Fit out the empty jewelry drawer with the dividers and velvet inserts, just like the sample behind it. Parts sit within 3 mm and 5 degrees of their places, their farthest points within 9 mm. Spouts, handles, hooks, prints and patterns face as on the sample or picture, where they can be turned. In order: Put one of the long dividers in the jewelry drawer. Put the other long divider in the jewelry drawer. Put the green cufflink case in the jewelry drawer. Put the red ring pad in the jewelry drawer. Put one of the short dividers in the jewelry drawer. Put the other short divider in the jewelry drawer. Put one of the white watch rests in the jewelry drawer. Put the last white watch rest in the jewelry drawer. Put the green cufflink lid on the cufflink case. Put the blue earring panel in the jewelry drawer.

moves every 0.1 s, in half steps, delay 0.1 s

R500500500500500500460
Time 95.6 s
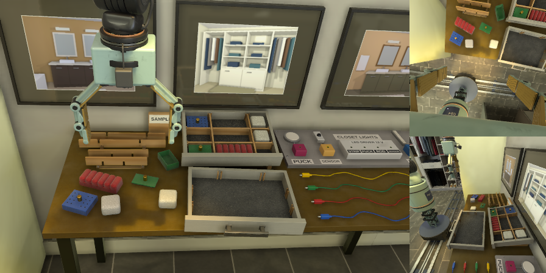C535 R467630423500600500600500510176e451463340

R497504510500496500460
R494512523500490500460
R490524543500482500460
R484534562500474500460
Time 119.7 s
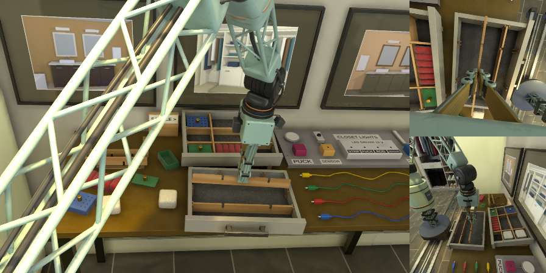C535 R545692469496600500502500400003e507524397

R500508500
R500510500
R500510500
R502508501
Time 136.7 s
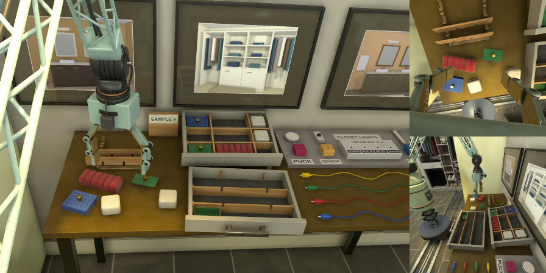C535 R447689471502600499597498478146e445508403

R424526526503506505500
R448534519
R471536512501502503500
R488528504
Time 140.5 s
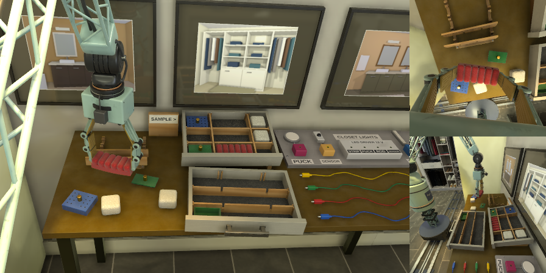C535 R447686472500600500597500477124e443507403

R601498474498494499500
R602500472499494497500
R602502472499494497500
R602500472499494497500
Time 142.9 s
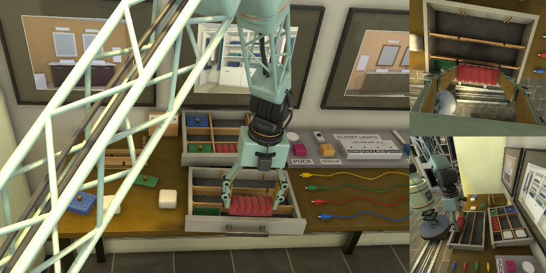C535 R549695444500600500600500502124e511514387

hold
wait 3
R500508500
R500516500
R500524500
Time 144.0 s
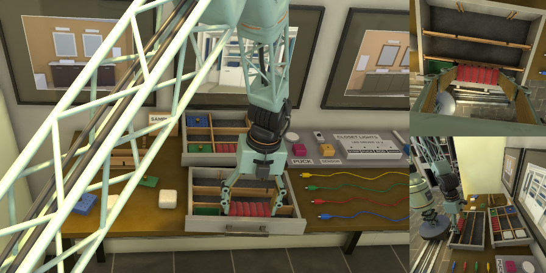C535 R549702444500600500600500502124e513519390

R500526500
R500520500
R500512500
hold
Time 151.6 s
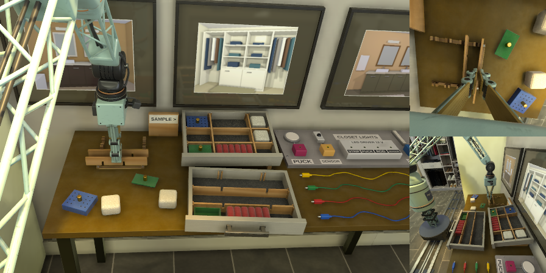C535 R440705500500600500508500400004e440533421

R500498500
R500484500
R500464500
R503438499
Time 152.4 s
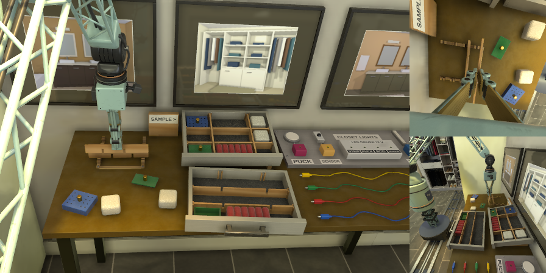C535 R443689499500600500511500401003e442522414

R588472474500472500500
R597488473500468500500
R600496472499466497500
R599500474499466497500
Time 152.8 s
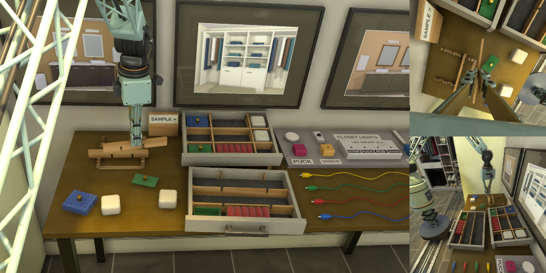C535 R464681493498600501535501406003e457515408

R599500474501466498500
R602498472501466498500
R600500472501468496500
R600502472499468496500
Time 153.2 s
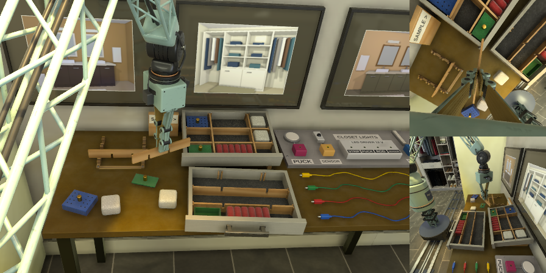C535 R483681488498600501556502417003e467514405

R600500472499466496500
R600500472501466498500
R598500471501466498500
R600500472501466496500
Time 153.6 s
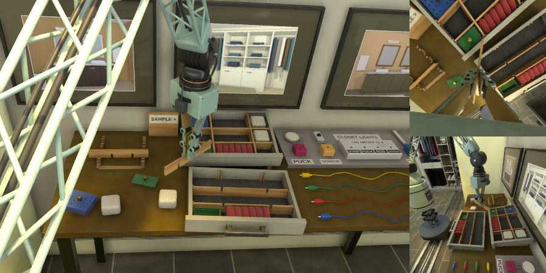C535 R505681481499600501575502434003e480513401

R599500474501468496500
R600500472501468496500
R600500472499466496500
R600500472499466496500
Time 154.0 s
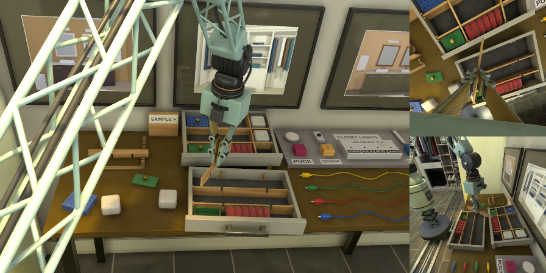C535 R527681475499600503590502456003e493514397

R600500472501468496500
R597502473501468496500
R595506474501468496500
R590516477501470496500
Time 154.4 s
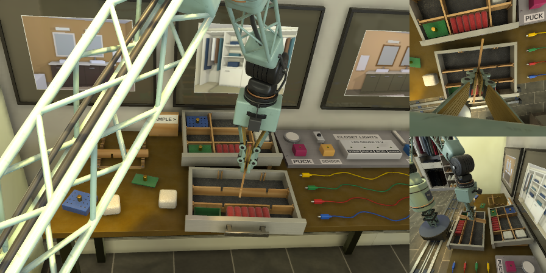C535 R552682468499600503599501484003e509517391

R579526478501474496500
R554534484501482496500
R528538490501490496500
R511530497499496496500
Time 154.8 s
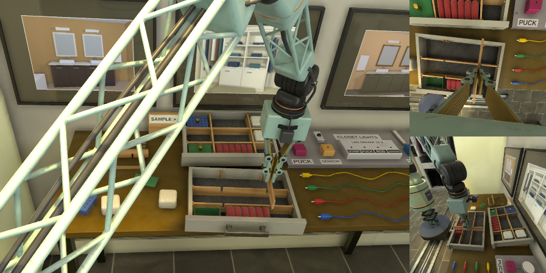C535 R566688464499600504600501501003e518524390

R503514499
R500506500
hold
hold
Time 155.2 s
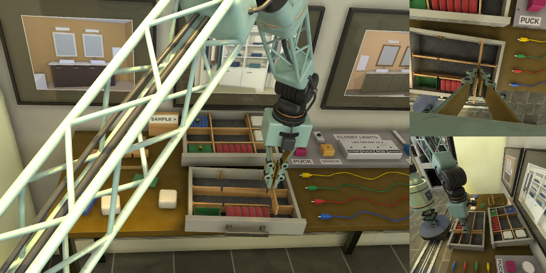C535 R567691464501600503600499502003e518525391

hold
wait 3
R497502501502500501500
R497506501
R499512502
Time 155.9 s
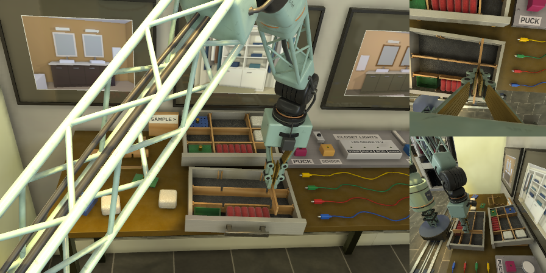C535 R567691464500600504600500502003e518525391

R500516500
R501514498
R501510496
R499506496
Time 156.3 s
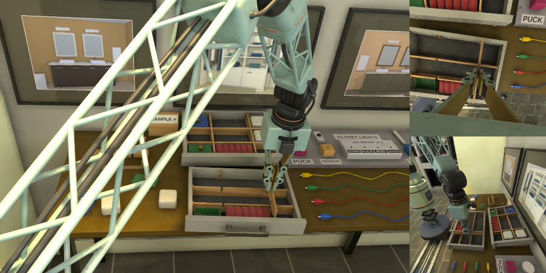C535 R567694464500600504600500502003e519526392

R499504496
R501504498496500499500
R500506500494500500500
R499506502
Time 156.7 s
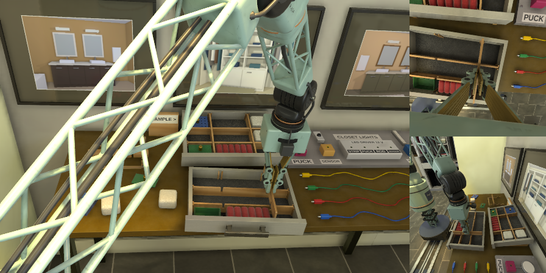C535 R567695463500600503600499502003e519527392

R502502501498500499500
hold
hold
R500504500
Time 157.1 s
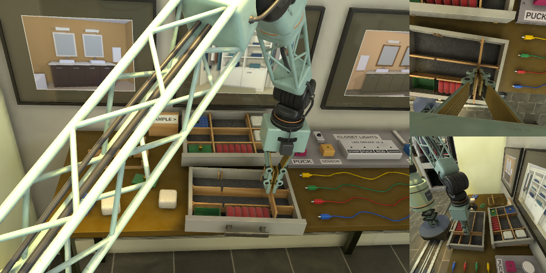C535 R567696463500600501600500502003e519529394

R500508500
R500516500
R500524500
R500534500
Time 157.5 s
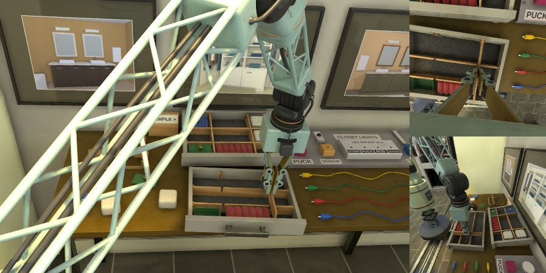C535 R567698463500600501600500502003e519530394

R498538499
R500532500
R500522500
hold
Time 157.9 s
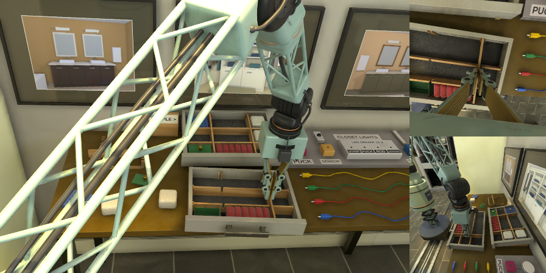C535 R567703463500600500600500502003e520534396

hold
hold
R500500500
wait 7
R500500500500500500520
hold
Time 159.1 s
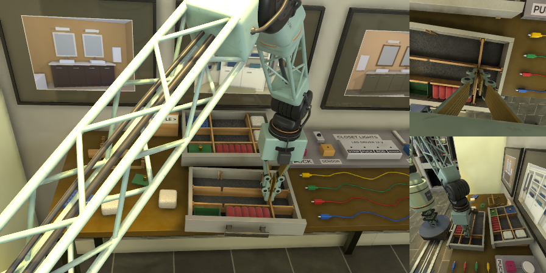C535 R567704463500600501600500502003e521534396

hold
hold
hold
R500490500
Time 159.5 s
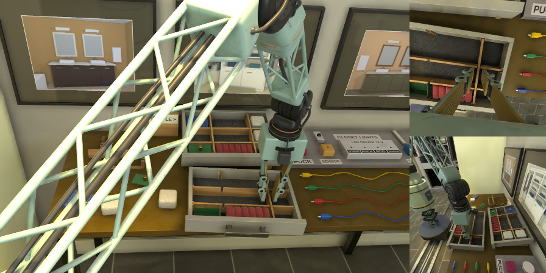C535 R567704463500600501600500502026e521534396

R500474500
R493452502500498500500
R484432505500494500500
R459434516500486500500
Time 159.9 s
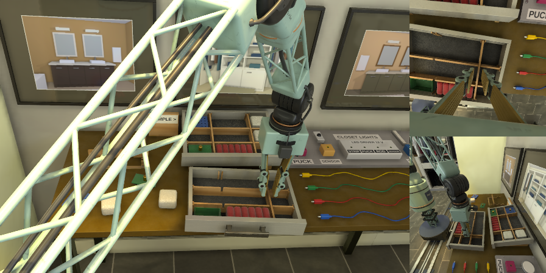C535 R566697464500600501600500503026e519530394

R431456526498474499500
R408482535498466499500
R400492536498464499500
R400496536497462501500
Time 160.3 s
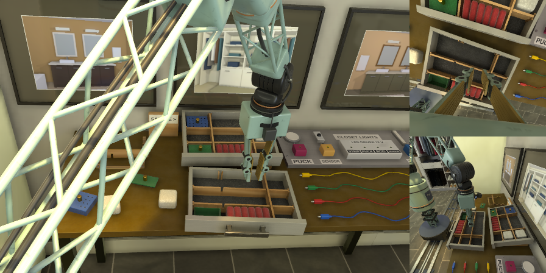C535 R550688470501600501597498523026e509522395

R397502538499462502500
R400502536499462502500
R398500536499462502500
R399500538499462502500
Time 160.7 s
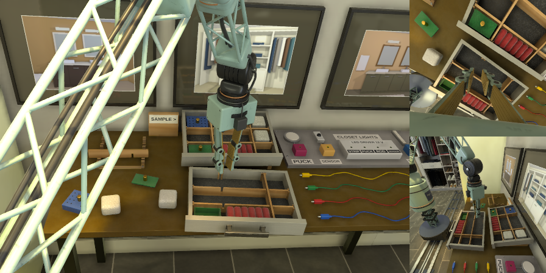C535 R525688479502600500584498554026e491520402

R399500538501462503500
R399500538501464503500
R397500538499464502500
R397500538499462502500
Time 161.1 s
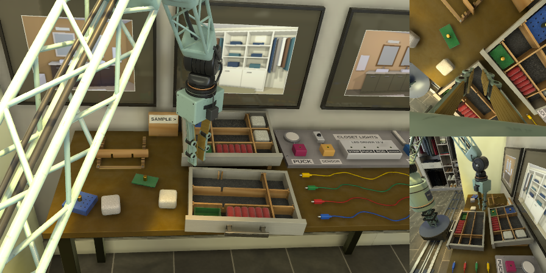C535 R506688486502600501568498573026e481520406

R400500536501462503500
R400500536501462503500
R400502536499462502500
R397502538499464502500
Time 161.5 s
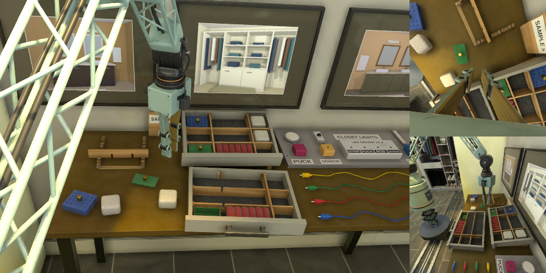C535 R483688495502600500544499590026e467521411

R399500538501464503500
R400498536501462503500
R400500536501462503500
R402506535501464503500
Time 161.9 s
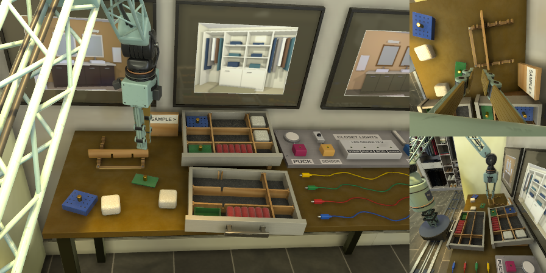C535 R461688503502600500517500599026e453524415

R407512535501466503500
R425520528501472503500
R448528519501482503500
R472528510501490503500
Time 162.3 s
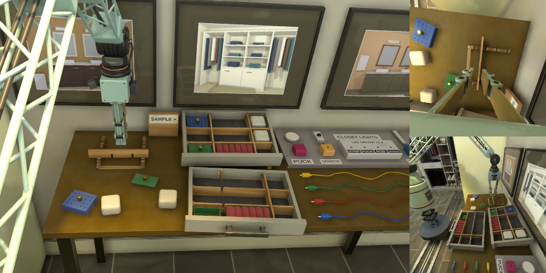C535 R443691510502600500493500600026e441530419

R490520505
R499510502
hold
hold
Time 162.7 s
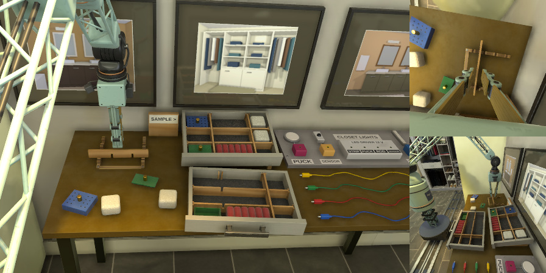C535 R440695511501600500490500600026e439534421

hold
hold
hold
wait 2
R501516498
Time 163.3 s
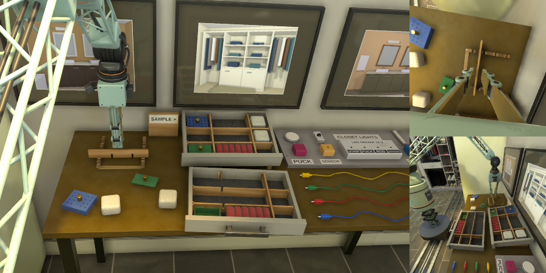C535 R440695511501600500490500600026e440533421

R499532497
R498542499
R500538500
R500528500
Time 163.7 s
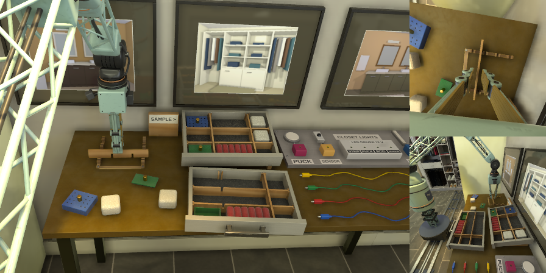C535 R440702511501600500490500600026e440537423

R500518500
R500506500
hold
hold
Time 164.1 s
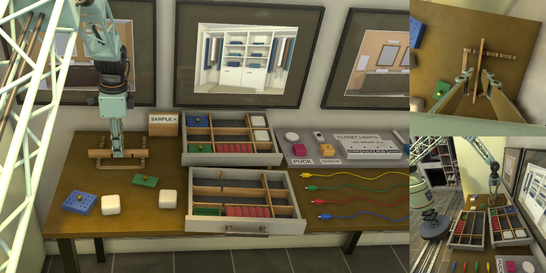C535 R440705511501600500490500600026e440540425

hold
R500500500500500500474
hold
hold
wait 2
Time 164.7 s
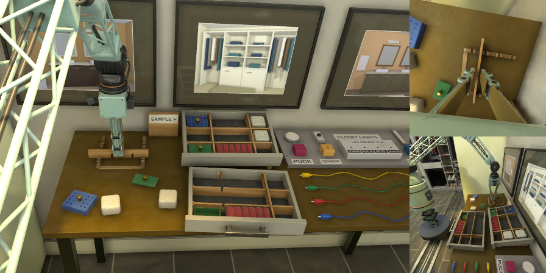C535 R440705511501600500490500600011e440540425

hold
hold
hold
R500490500
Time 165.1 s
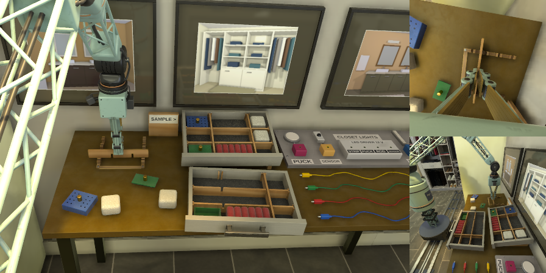C535 R440705511501600500490500600004e440540425

R500474500
R501452498
R505432497500502500500
R520424490500510500500
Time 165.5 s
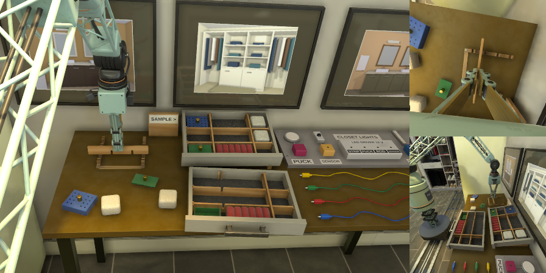C535 R440700511501600501490499600003e440536423

R543430478500522500500
R566452467499534502500
R581470457497542501500
R589488453497546501500
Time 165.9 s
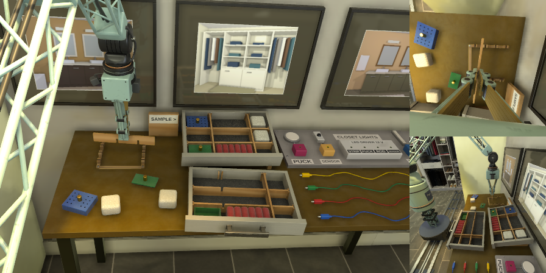C535 R451684505500600502510498599003e448521413

R592496452498548499500
R594500451498548499500
R593500453498548499500
R592500452498548499500
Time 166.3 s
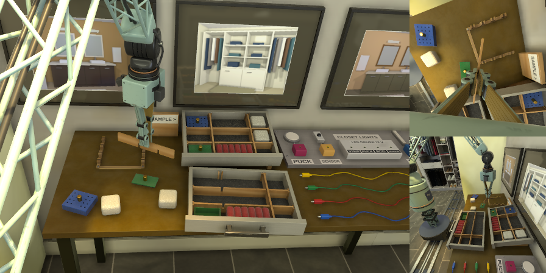C535 R469684496500600502541498591003e457517409

R592500452498548499500
R594500451501548498500
R594498451501548498500
R592500452498548499500
